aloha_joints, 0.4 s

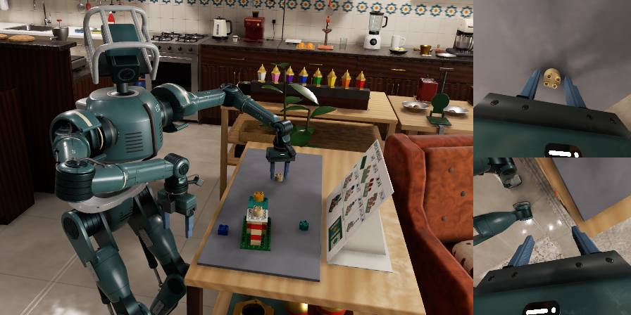R joints 96 42 -103 124 -92 80 -7, 354 -129 86, 1 0 -100, 100 0 1, 75. L joints 74 85 -89 97 -93 76 -35, 382 495 30, -1 0 -100, -73 -68 1, 46. Torso joints 371. Base. Camera 1086 -1015 811, -48 79 -39, 85 53 3
[1.298, 1.482, -1.554, 1.686, -1.622, 1.330, -0.614, 0.42, 1.668, 0.727, -1.789, 2.171, -1.603, 1.399, -0.128, 0.68, 0.371, 0.000, 0.000, 0.000]

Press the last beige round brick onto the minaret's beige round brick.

[1.297, 1.481, -1.553, 1.686, -1.623, 1.328, -0.613, 0.18, 1.667, 0.727, -1.789, 2.171, -1.603, 1.399, -0.128, 0.68, 0.371, 0.000, 0.000, 0.000]
